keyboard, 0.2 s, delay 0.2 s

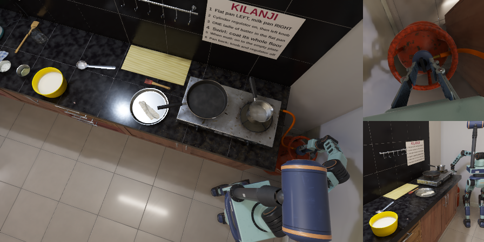R 887 1598 264, 0 100 1, -95 -1 32, 36. Base. Camera 2244, 0 96 29, 100 0 0

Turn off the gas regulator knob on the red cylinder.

> x28
